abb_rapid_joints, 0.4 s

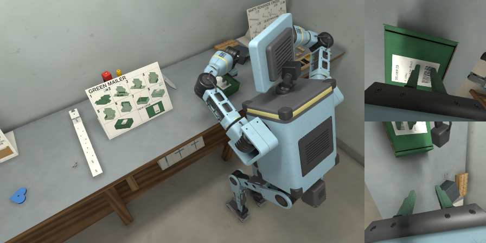R joints 151 53 -92 119 -87 88 -28, 501 -227 199, 43 3 -90, 90 6 43, 50. L joints 136 4 -95 78 -76 89 -14, 519 -41 86, 1 1 -100, -100 -5 -1, 27. Torso joints 332. Base. Camera -219 819 1053, 51 -36 -78, -57 -82 0
T_ROB_R: MoveAbsJ [150.6,53.2,-91.6,118.9,-87.4,88.3,-27.6], vmax, fine, tool0;
T_ROB_R: g_MoveTo 49.6;
T_ROB_L: MoveAbsJ [135.9,3.6,-94.9,77.5,-76.1,89.4,-13.9], vmax, fine, tool0;
T_ROB_L: g_MoveTo 27.1;
Set_torso [332.1];
Set_base [0.0,0.0,0.0];

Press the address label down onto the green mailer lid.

T_ROB_R: MoveAbsJ [150.5,53.2,-91.7,118.7,-87.5,88.2,-27.8], vmax, fine, tool0;
T_ROB_L: MoveAbsJ [134.6,3.6,-95.5,77.6,-76.9,88.5,-14.0], vmax, fine, tool0;
Set_base [0.2,0.0,0.0];
